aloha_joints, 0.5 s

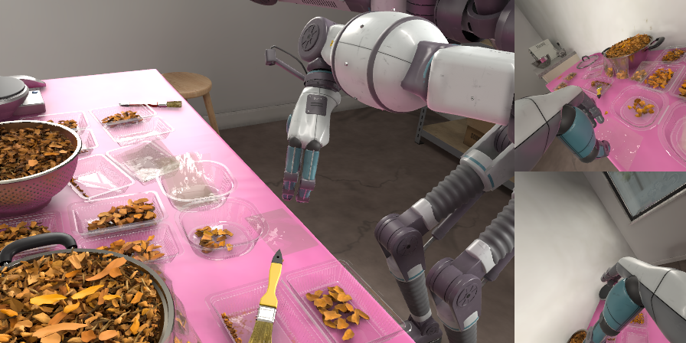R joints 115 62 -46 143 33 -115 148, 653 -298 1194, 91 20 -36, 21 -98 0, 119, tips 21 -14 152, 30 130 154, 6 130 155. L joints 133 35 -100 126 67 -114 151, 639 102 853, 11 -2 -99, -48 -87 -4, 39, tips 21 -28 153, 30 -87 154, 6 -88 154. Torso joints 279. Camera 1080 799 1330, -41 -77 -49, -90 44 5
[2.317, 0.604, -1.738, 2.202, 1.168, -1.987, 2.627, 0.33, 0.021, -0.028, 0.153, 0.030, -0.087, 0.154, 0.006, -0.088, 0.154, 2.007, 1.085, -0.808, 2.495, 0.577, -2.012, 2.580, 1.00, 0.021, -0.014, 0.152, 0.030, 0.130, 0.154, 0.006, 0.130, 0.155, 0.279]

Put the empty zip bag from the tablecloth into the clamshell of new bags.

[2.350, 0.601, -1.816, 2.193, 1.155, -1.918, 2.635, 0.32, 0.022, -0.028, 0.153, 0.030, -0.088, 0.154, 0.006, -0.088, 0.154, 2.014, 1.082, -0.804, 2.493, 0.583, -2.015, 2.576, 1.00, 0.021, -0.014, 0.152, 0.030, 0.130, 0.154, 0.006, 0.130, 0.155, 0.276]
